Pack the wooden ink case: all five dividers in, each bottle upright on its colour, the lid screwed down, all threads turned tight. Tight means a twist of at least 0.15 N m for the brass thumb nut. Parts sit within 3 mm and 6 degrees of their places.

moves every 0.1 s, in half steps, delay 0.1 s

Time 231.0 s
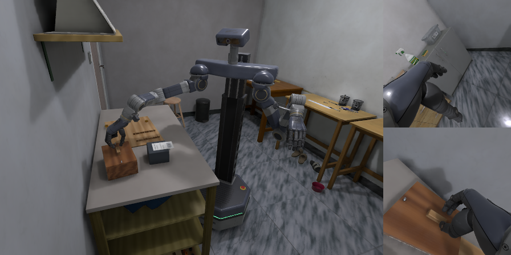C526 R406637481497600500410497456024t515527624i523566625m506566625r490540562l478540556e447601570 L625627469494598481529520594096t515512623i521394624m504394625r487393622l472396602e649647542

R452502598501508498500
R445514609501508498500r500500502l500500502e482522585
R444516613498508499500r500500501e486520589
R444516616498510499500l501500502e493520587
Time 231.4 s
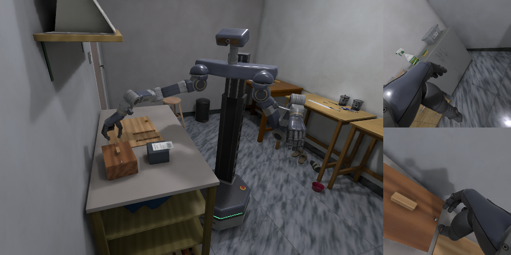C526 R394640504498600500408498461037t514521624i524573625m506573625r490540565l478539558e443606588 L624627469494598481529520594096t515512623i521394624m504394625r487393622l472396602e649647541

R444514616500510500500e500520579
R446516614501510498500e505518576
R444516616501510498500e508514570
R444516616500510500500e512514566
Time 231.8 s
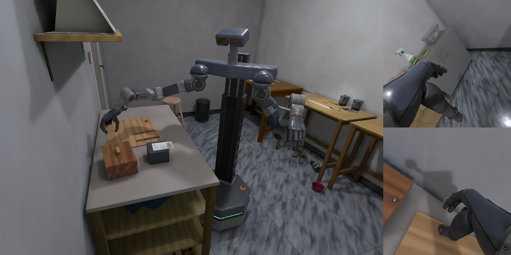C526 R382643529499600500405499468037t514520624i524573625m506573625r490540566l479539559e443609605 L624627469494598481529520594096t515512623i521394624m504394625r487393622l472396602e649648541

R443516615500510500500e513510559
R444516613500510500500e514508551
R446516614500510500500e513508546
R444516616500510500500e511502542
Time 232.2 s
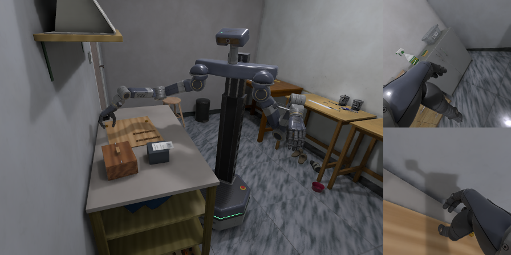C526 R369647553499600500403499476037t514520624i524573625m506573625r490540566l479539560e446612618 L624627469494598481529520594096t515512623i521394624m504394625r487393622l472396602e649647542

R446514614500510500500
R449512604500508500500
R454512595500508500500
R460512582500508500500
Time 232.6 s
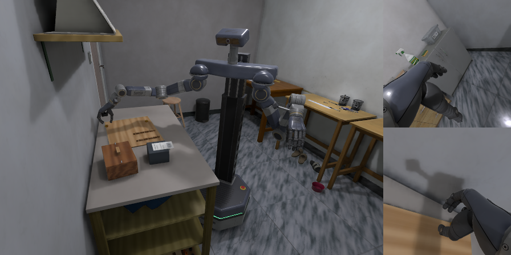C526 R357651576500600500402500482037t514520624i524573625m506573625r490540566l479539560e448611624 L624627469494598481529520594096t515512623i521394624m504394625r487393622l472396602e649647541

R469512566500506500500
R479516545500504500500
R488520529
R497514513
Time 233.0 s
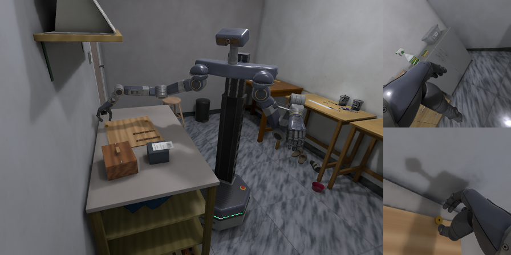C526 R351655588501600500401501485037t514520624i524573625m506573625r490540566l479539560e448611624 L624627469494598481529520594096t515512623i521394624m504394625r487393622l472396602e649647541

hold
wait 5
R503498500
hold
R503498500
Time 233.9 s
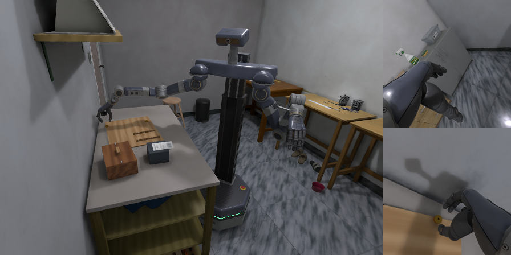C526 R351655587500600500401500485037t514520624i524573625m506573625r490540566l479539560e448612624 L624627469494598481529520594096t515512623i521394624m504394625r487393622l472396602e649647541

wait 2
R500508500
R500520500502502501500e501502498
R500524500
R502522501t501502500i500498500m500498500
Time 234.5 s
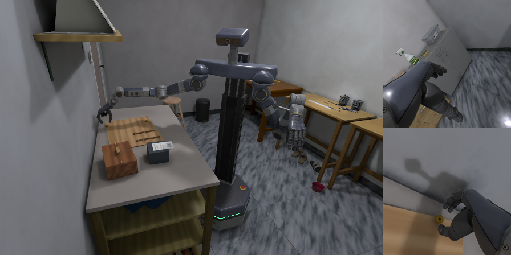C526 R351658587500600501401500486037t514520624i524573625m506573625r490540566l479539560e448612623 L624627469494598481529520594096t515512623i521394624m504394625r487393622l472396602e649647541

R502520501t501504500i499499500
R502518501t500503500i500498500m500497500
R503516500t500504500i500496500m500495500
R503512500t500503500m500495500
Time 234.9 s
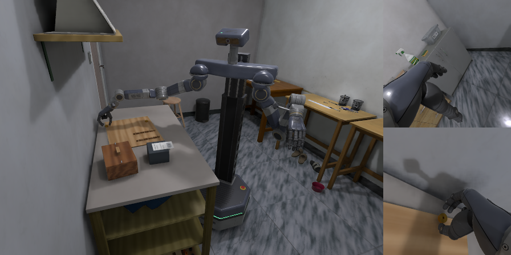C526 R351663587500600500401500486032t515524624i524571625m506570625r490540566l479539560e449614622 L624627469494598481529520594096t515512623i521394624m504394625r487393622l472396602e649647541

Rt500503500i500496500m500495500
R502500501t500503500i500496500m500495500
Rt500503500i500496500m500495500
Rt500503500i500496500m500495500
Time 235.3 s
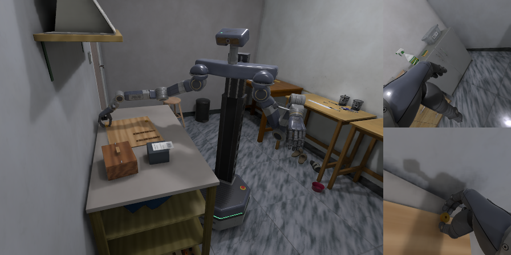C526 R351665587500600501401500486022t515527624i524566625m506564625r490540566l479539560e449615622 L624627469494598481529520594096t515512623i521394624m504394625r487393622l472396602e649647541

Rt500501500i500496500m501500500
Rt500499500i500496500
Ri500496500
Ri500496500
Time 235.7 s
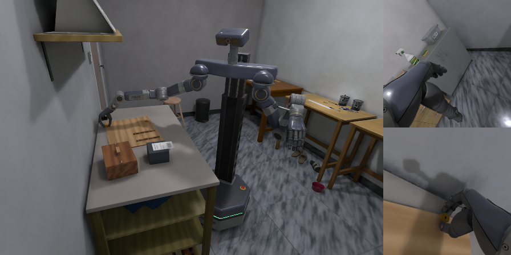C526 R351665587500600501401500486020t515527624i524561625m507563626r490540566l479539560e449615622 L624627469494598481529520594096t515512623i521394624m504394625r487393622l472396602e649647541

Ri500495500m499500500
Rt500505499i499499499m499498499
Rt501510498i499499499m499496498r500500498l500500498
Rr500500497
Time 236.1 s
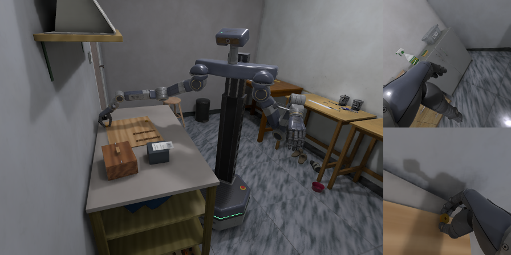C526 R351665587500600501401500486018t515527624i524559625m506562625r490540566l479539559e449615622 L624627469494598481529520594096t515512623i521394624m504394625r487393622l472396602e649647541

Ri499496499m500496499l501500497
R502494501t501510497i499494498m500495498r500500497
R503482500t501511497r500500497l501500498
R505466494i499494498m500494498r500500497l500500498
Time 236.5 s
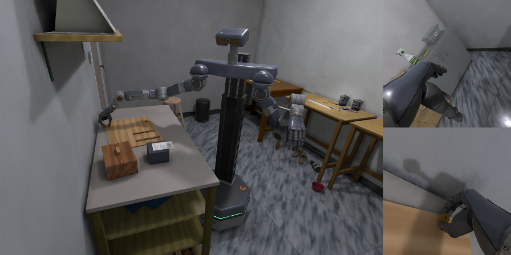C526 R351663587500600501401500486016t515529624i524559625m506562625r490540562l479539556e449614622 L624627469494598481529520594096t515512623i521394624m504394625r487393622l472396602e649647541

R514460478499496502500r500500497l500500498
R525462456500494500500l500500498
R535470435500492500500r500501497l500501498
R542474418500492500500e495496493
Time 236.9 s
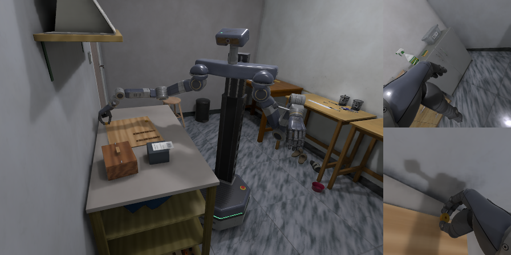C526 R355656580500600500401500483016t515529624i524559625m506562625r490540559l479540554e449614623 L624627470494598480529520594096t515512623i521394624m504394625r487393622l472396602e649647541

R549476407500490500500
R552472400500488500500t500512497i499494498r499501499l500501498
R556472395498488499500t500511497
R558472394498488499500r500501499e485492463
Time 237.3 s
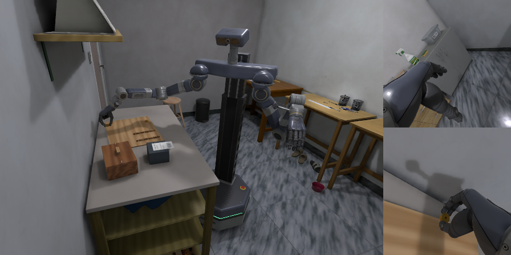C526 R365651560499600500403499475016t515529624i524559625m506562625r490541557l478541552e447613619 L624627469494598481529520594096t515512623i521394624m504394625r487393622l472396602e649647541

R556472393500488500500t501513497m500493497r500502499e484488457
R555470394500488500500t501512497e482484450
R555470394500488500500t501511498m500494498e483482443
R555470394500488500500t501511497e486482437
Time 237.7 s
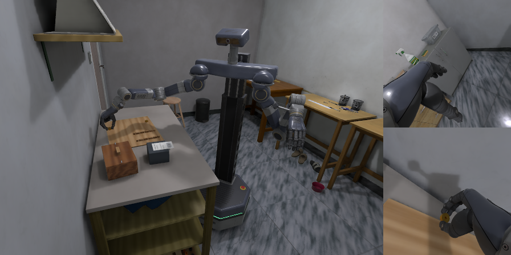C526 R377645536500600500406500467016t515529624i524559625m506562625r490543556l478541551e444610608 L624627469494598481529520594096t515512623i521394624m504394625r487393622l472396602e649647541

R556472395498488499500e488480434
R554472398498488499500
R550474406500490500500
R545476415500492500500
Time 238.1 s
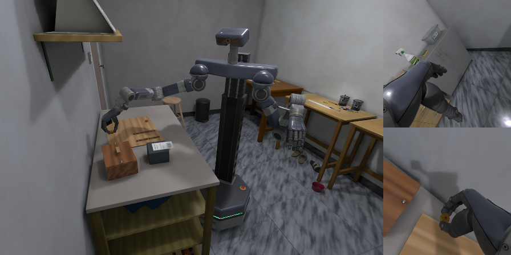C526 R390639511500600500409500458016t515529624i524559625m506562625r490543556l478541551e442606594 L624627469494598481529520594096t515512623i521394624m504394625r487393622l472396602e648647542

R539480428500492500500
R533488441500492500500
R523500459e503490469
R514510475497498500500
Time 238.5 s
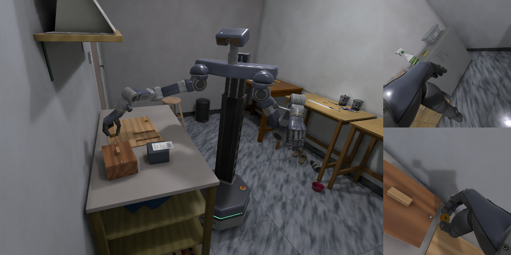C526 R397637498500600501412500453016t515529624i524559625m506562625r490543556l478541551e443603583 L624627469494598481529520594096t515512623i521394624m504394625r487393622l472396602e649647542

R506508490
hold
hold
hold
hold
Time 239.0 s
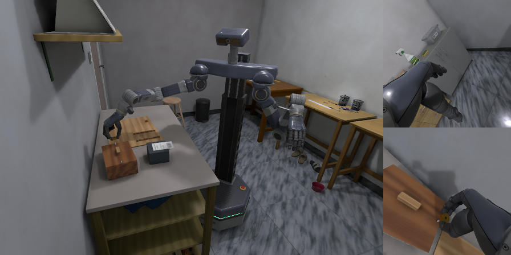C526 R398638496500600500412500453016t515529624i524559625m506562625r490543556l478541551e443604583 L624627469494598481529520594096t515512623i521394624m504394625r487393622l472396602e649647542

hold
R500500503
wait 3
R503500503502500501500t502511497i499495499m499493497
R503504503504498501500
